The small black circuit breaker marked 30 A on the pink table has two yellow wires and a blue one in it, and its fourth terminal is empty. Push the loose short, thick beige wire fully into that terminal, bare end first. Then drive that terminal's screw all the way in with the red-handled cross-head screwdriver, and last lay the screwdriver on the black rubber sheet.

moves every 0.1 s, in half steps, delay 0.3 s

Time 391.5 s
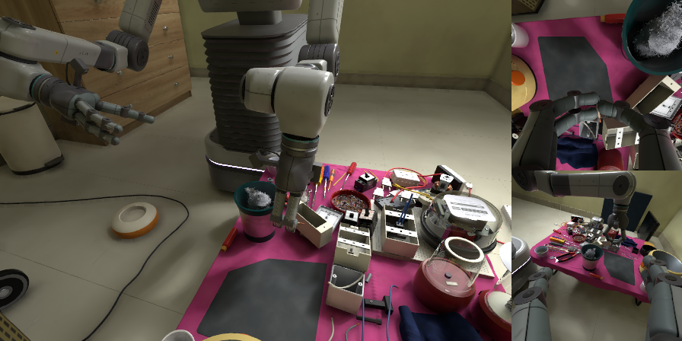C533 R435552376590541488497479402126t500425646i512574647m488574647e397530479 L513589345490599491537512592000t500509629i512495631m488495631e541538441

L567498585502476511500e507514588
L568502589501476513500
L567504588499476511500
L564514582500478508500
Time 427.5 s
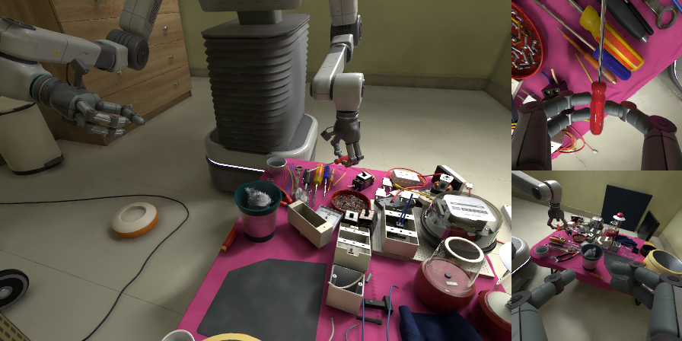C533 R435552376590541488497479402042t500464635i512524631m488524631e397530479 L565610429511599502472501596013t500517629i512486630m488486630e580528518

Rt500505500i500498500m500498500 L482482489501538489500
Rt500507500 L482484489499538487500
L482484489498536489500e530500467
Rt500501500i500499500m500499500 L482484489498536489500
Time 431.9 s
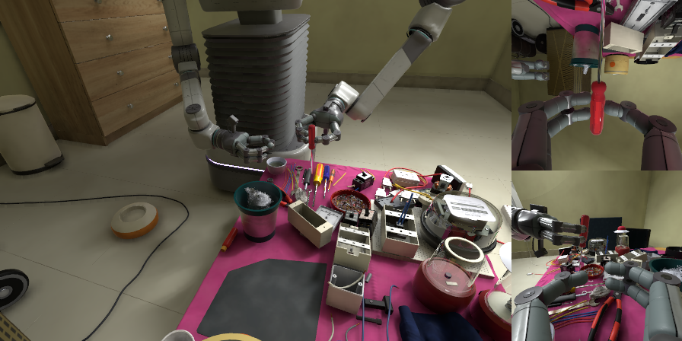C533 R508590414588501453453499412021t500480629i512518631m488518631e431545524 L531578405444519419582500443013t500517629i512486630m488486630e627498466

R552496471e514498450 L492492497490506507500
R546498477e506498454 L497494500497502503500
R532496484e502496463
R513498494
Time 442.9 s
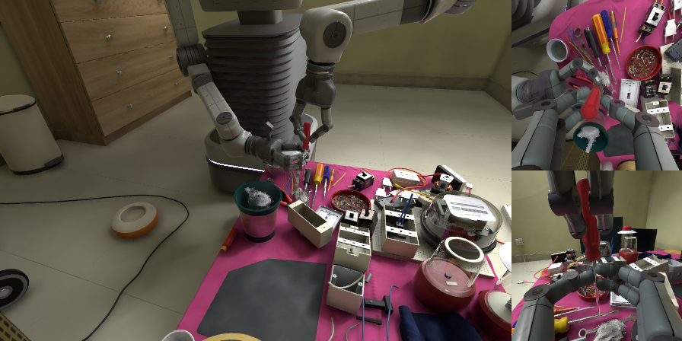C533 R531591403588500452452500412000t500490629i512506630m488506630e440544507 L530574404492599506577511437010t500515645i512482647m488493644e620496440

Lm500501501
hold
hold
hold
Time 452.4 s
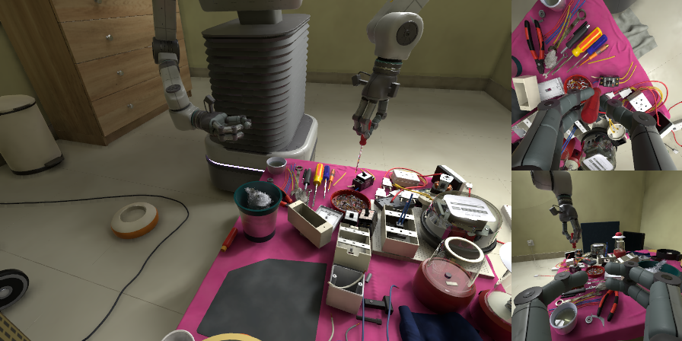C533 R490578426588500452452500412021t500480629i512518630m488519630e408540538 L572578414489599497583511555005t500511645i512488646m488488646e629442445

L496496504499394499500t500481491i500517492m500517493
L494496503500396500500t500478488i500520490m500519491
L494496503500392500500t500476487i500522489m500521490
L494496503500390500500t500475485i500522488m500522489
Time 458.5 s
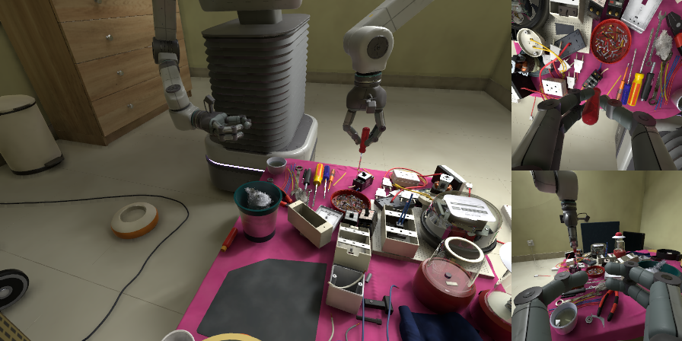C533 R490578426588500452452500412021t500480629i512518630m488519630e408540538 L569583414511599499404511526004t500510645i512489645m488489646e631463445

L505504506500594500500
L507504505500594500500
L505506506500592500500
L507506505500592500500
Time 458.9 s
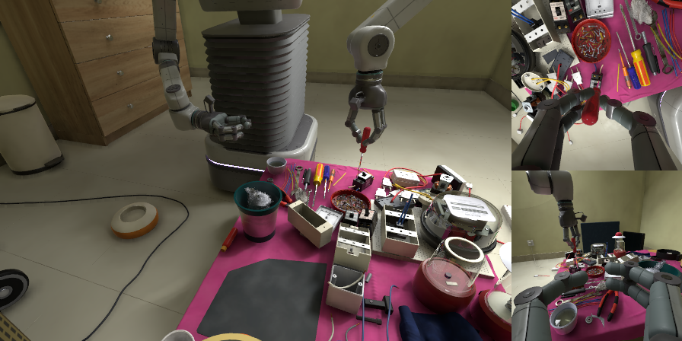C533 R490578426588500452452500412021t500480629i512518630m488519630e408540538 L571583414508599493437511577004t500510644i512489645m488489646e631460446

L508504503500592500500
L508504500500594500500
L507506499500594500500
L506506497501594499500
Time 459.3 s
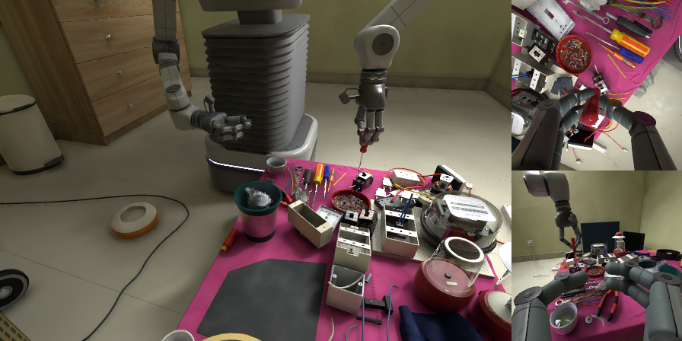C533 R490578426588500452452500412021t500480629i512518630m488519630e408540538 L571583415502599489497511599003t500510644i512489645m488489646e631456446

L506504497501594499500
L506506497500594500500e497502497
L504506496500592500500
L504506496500592500500
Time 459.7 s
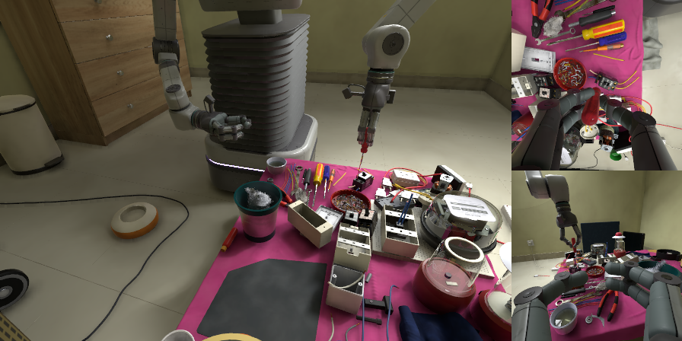C533 R490578426588500452452500412021t500480629i512518630m488519630e408540538 L573583414495599490559511580003t500510644i512489645m488489646e631451446

L503506497500594500500
L502506496500594500500
L499506496500592500500
L494506497500592497500
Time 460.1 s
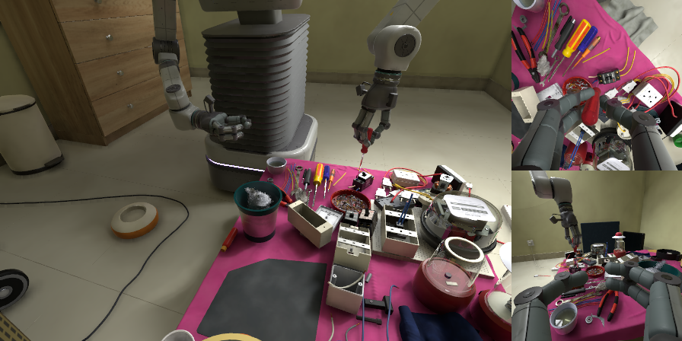C533 R490578426588500452452500412021t500480629i512518630m488519630e408540538 L573583413490599495596511527004t500510644i512489645m488489646e630449445

L494506497500594497500
L497506497500594500500e502528496
L497506500500594500500
L496506498500592500500
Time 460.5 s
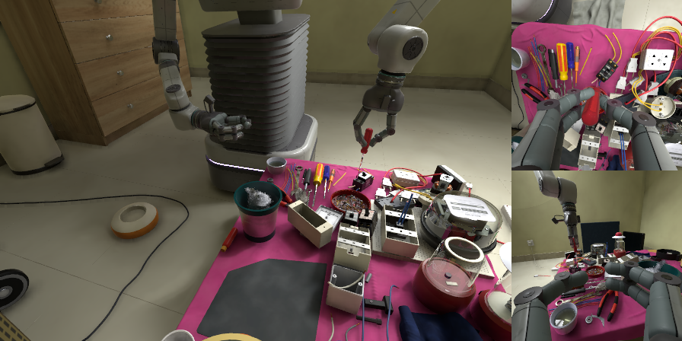C533 R490578426588500452452500412021t500480629i512518630m488519630e408540538 L572583412490599502592510463004t500510644i512489645m488489646e629448442

L496506501500594500500
L494506503500592500500
L491506505499594499500
L491506505499594499500
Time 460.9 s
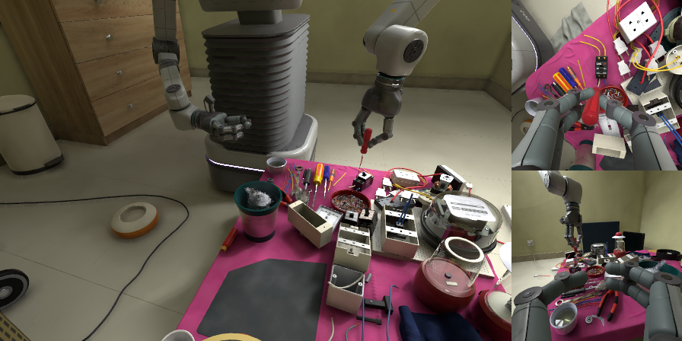C533 R490578426588500452452500412021t500480629i512518630m488519630e408540538 L572583411493599508551511414004t500510644i512489645m488489646e629452441

L494506505500594500500
L494506505500594500500
L495506507500594500500
L495506510500594500500
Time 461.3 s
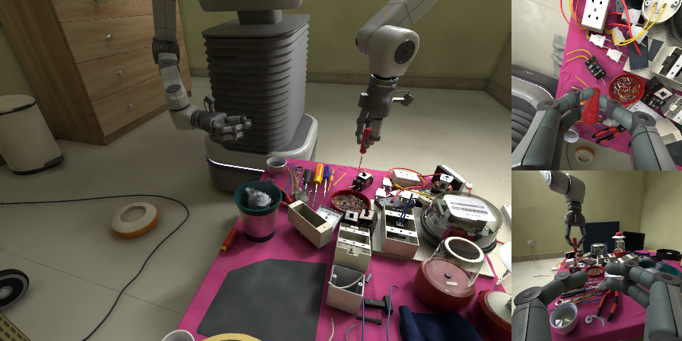C533 R490578426588500452452500412021t500480629i512518630m488519630e408540538 L570583411500599511487511401003t500510644i512489645m488489646e629457441

L497506508500594500500
L497506508500586500500
L498506507500558500500
hold
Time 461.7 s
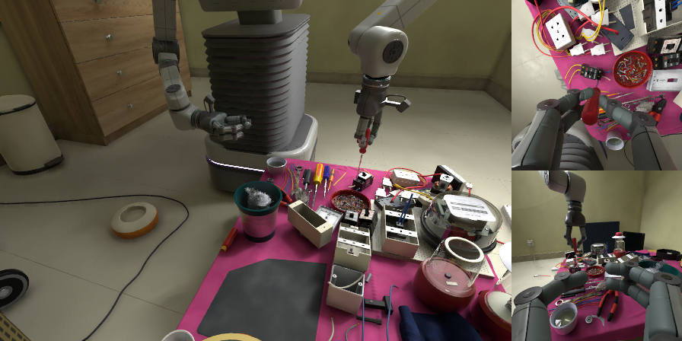C533 R490578426588500452452500412021t500480629i512518630m488519630e408540538 L570583412506599509429511430003t500510644i512489645m488489646e630461442

hold
hold
L501498504
L501490504
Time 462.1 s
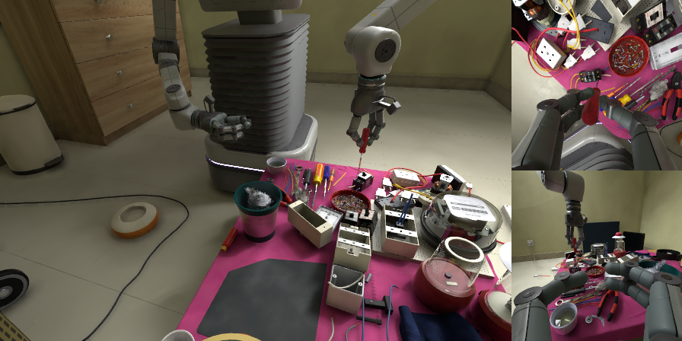C533 R490578426588500452452500412021t500480629i512518630m488519630e408540538 L569583412509599506410511458003t500510644i512489645m488489646e630463442

L501482501
L501476501499494501500t500480490i500517493m500518492
L503482500499456501500t500483492i500515494m500515493
L506492497500414500500
L507498496500394500500
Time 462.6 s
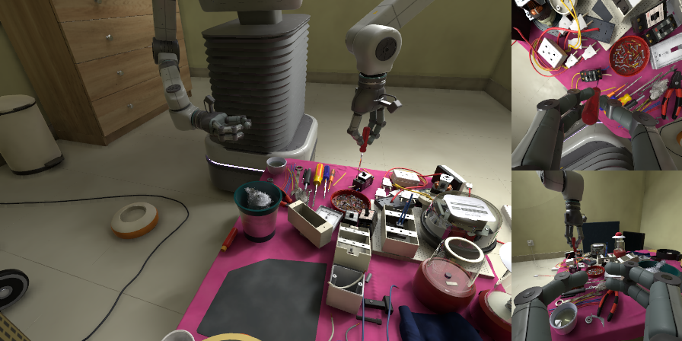C533 R490578426588500452452500412021t500480629i512518630m488519630e408540538 L569582412509599507410511457004t500510644i512489645m488489646e629460442

L506496497500390500500t500479489i500517492m500518492e501492507
L508496500500388500500t500477487i500519491m500520490
L511496501500386500500t500474485i500521490m500522489
L510500502501386499500
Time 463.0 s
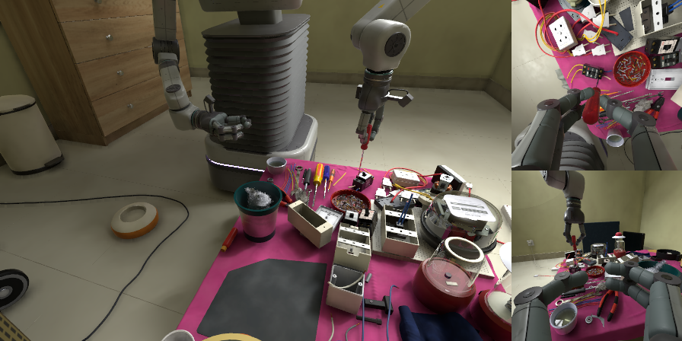C533 R490578426588500452452500412021t500480629i512518630m488519630e408540538 L570580412504599510442510419004t500511645i512489645m488489646e629455441

L507496502501388499500
L508496506500388500500
L507496507500386500500
L504496510500386500500
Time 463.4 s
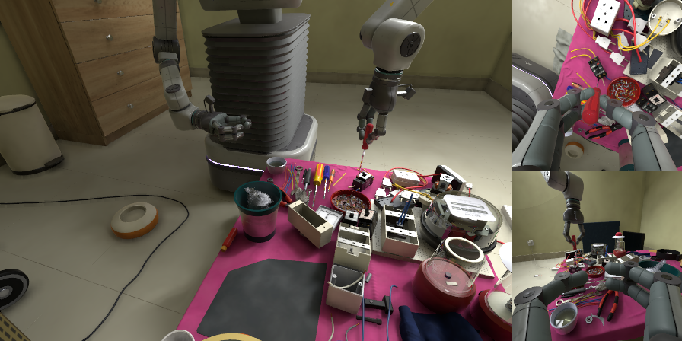C533 R490578426588500452452500412021t500480629i512518630m488519630e409540538 L572580411496599510518511402004t500510645i512489645m488489646e629450441

L504496510500388500500e506498519
L504498513500388500500
L499498511500388500500
L498496513500388500500
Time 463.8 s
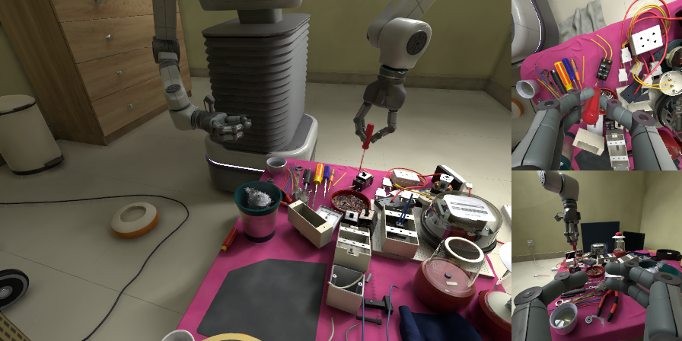C533 R490578426588500452452500412021t500480629i512518630m488519630e408540538 L573580412490599504584511446004t500510645i512489645m488489646e629446443

L497496511500386500500
L495498510500388500500
L492498510500388500500
L491498508500388500500
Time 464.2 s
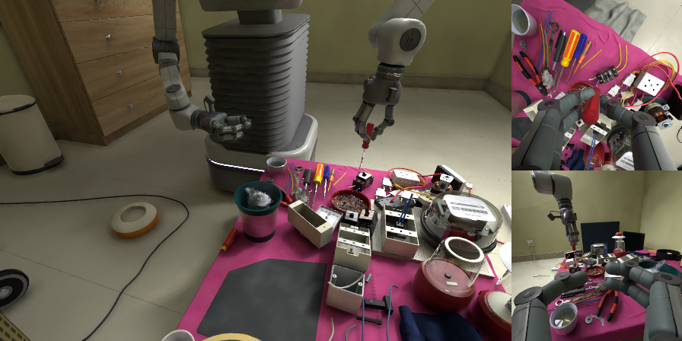C533 R490578426588500452452500412021t500480629i512518630m488519630e408540538 L574580414490599496597511523004t500510645i512489645m488489646e630445447

L491496505500384500500
L491496502500388500500
L490496501500388500500
L490498501500386500500
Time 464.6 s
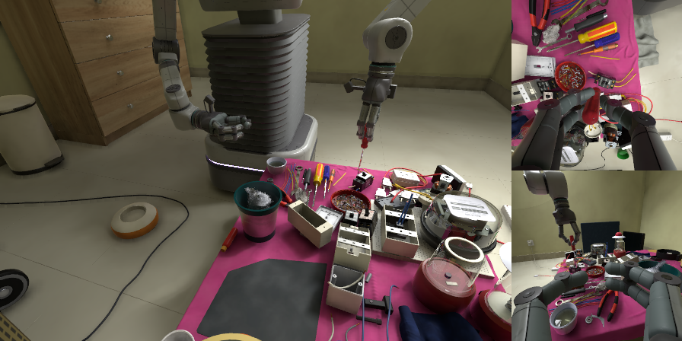C533 R490578426588500452452500412021t500480629i512518630m488519630e408540538 L572580415496599490550510586004t500510645i512489645m488489646e631449449

L492498500500394500500
L496498496503432500500
L503500494506474503500
L504502496t500477487i500519491m500520490
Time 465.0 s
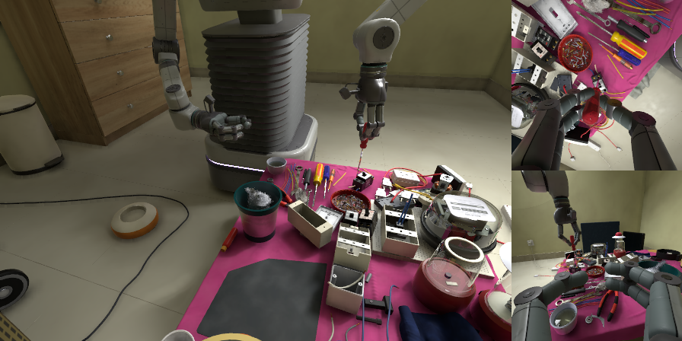C533 R490578426588500452452500412021t500480629i512518630m488519630e408540538 L571580416504599491473510596004t500510645i512489645m488489646e632455448

L500502497501500501500t500483491i500514494m500515493
hold
L500498500t500482491
hold
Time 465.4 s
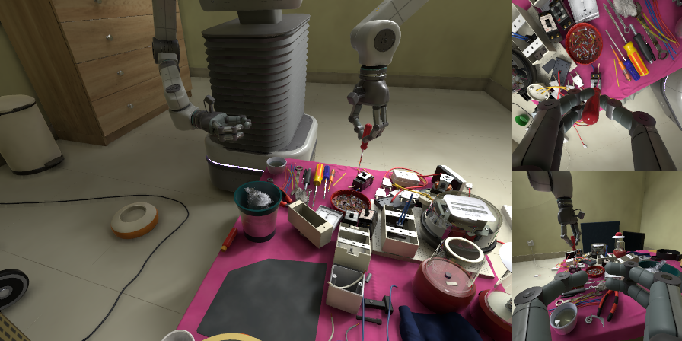C533 R490578426588500452452500412021t500480629i512518630m488519630e408540538 L571581415505600495445507583004t500510645i512489645m488489646e632457447

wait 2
L500498500
L501502499
L500504497
L501502499
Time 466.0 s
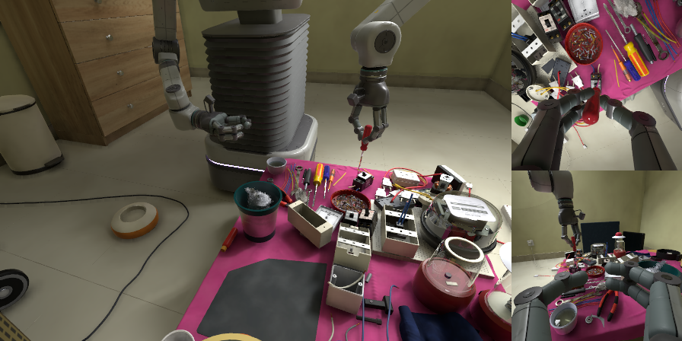C533 R490578426588500452452500412021t500480629i512518630m488519630e408540538 L571581414505600495445507583004t500511645i512489645m488489646e632457447

L500500500
hold
L500500503
hold
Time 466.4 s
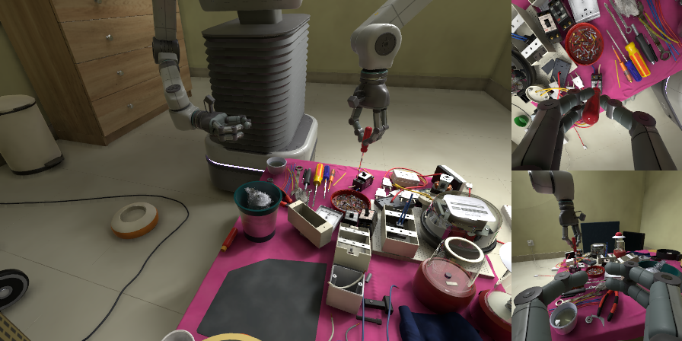C533 R490578426588500452452500412021t500480629i512518630m488519630e408540538 L571582414505600495445507584004t500511645i512489645m488489646e631458447

L499500501
L499496501
hold
hold
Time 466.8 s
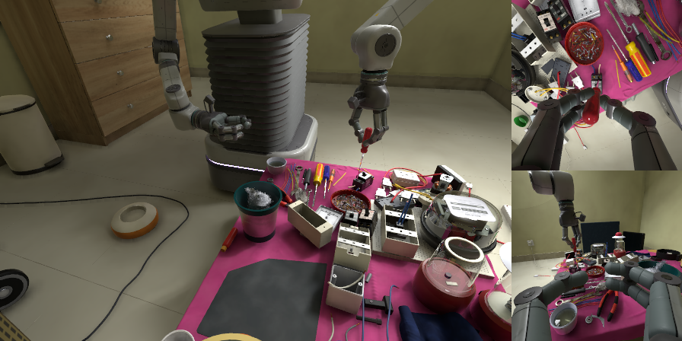C533 R490578426588500452452500412021t500480629i512518630m488519630e408540538 L571583414505600495445507583004t500511645i512489645m488489646e631458447

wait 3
L500502500
L500506500
L500506503t500481490i500515493m500516492
L501506504500506500500t500478488i500517492m500518491
L504506504500536500500t500476486i500520491m500520490
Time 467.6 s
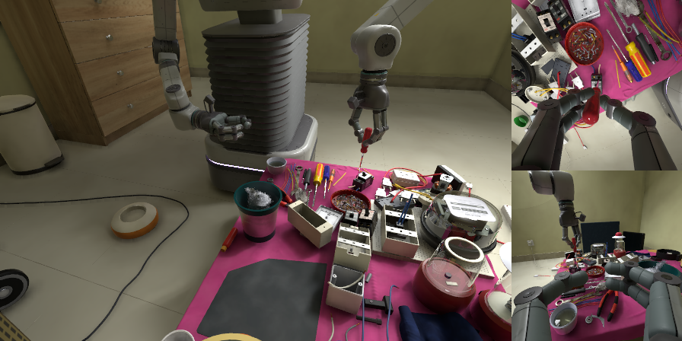C533 R490578426588500452452500412021t500480629i512518630m488519630e408540538 L571583414505600495445507583004t500511645i512489645m488489646e631459447

L504506504500568500500t500475486m500521490
L503506503501586499500
L504506502501588499500
L506506500503590500500
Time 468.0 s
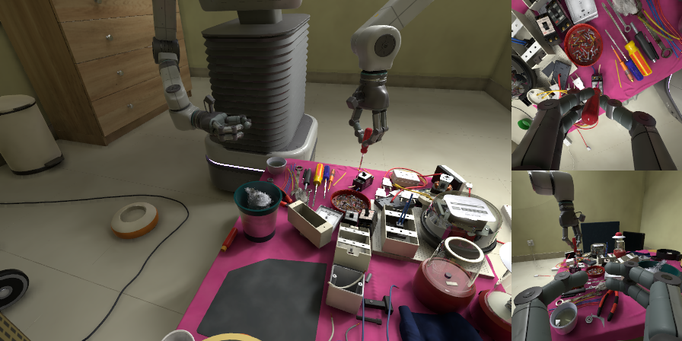C533 R490578426588500452452500412021t500480629i512518630m488519630e408540538 L571583414505600494454508589004t500510644i512489645m488489646e631458447

L507506502501590501500
L504506502500592500500
L506506503500590500500
L504506502500590500500
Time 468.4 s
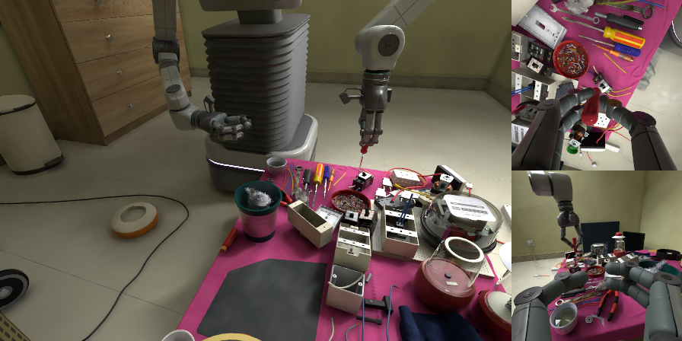C533 R490578426588500452452500412021t500480629i512518630m488519630e408540538 L572583413501600493514507599003t500510644i512489645m488489646e631456447

L504506502500590500500
L501506499501590499500
L501506499501592499500
L503506500500592500500
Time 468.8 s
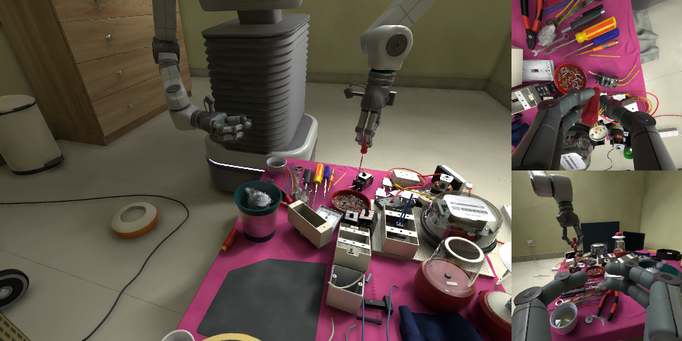C533 R490578426588500452452500412021t500480629i512518630m488519630e408540538 L572583413496600494571508570003t500510644i512489645m488489646e631453447

L501506501499590499500e500518500
L501506501499592499500
L499506499501586499500
L501506501501556499500
